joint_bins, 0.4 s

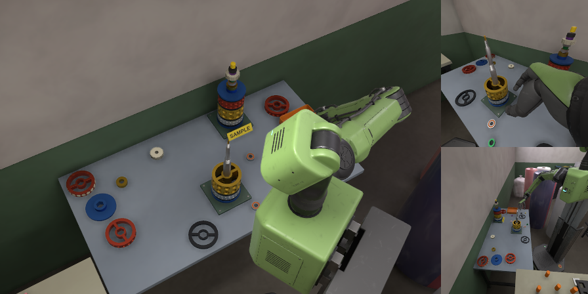R joints -51 74 84 30 97, 294 -440 246, 8 55 -83, 100 -8 4, 26, tips 15 19 124, 15 75 125, 6 44 75, -10 40 67. Torso joints 884. Base. Camera -45 470 1590, 31 -49 -81, -83 -55 2

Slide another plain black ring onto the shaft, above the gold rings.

128 128 128 128 128 67 128 128 128 128 128 128 128 128 128 128 128 128 108 128 128 128
